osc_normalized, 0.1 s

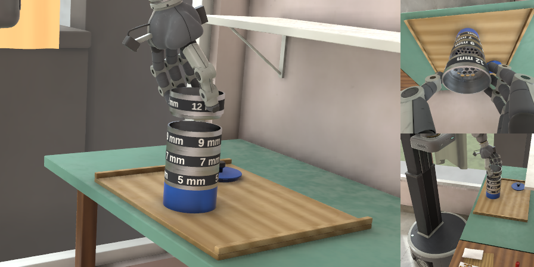R 495 91 228, 38 6 -92, -15 99 0, 98, tips 0 -63 176, 30 52 178, 0 58 178, -30 52 178. Camera 96 -1085 427, 32 92 -22, 95 -32 7

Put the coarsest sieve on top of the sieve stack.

[0.000, 0.000, -0.029, 0.003, 0.007, 0.000, -0.08, 0.000, 0.000, 0.000, 0.000, 0.000, 0.000, 0.000, 0.000, 0.000, 0.000, 0.000, 0.000]
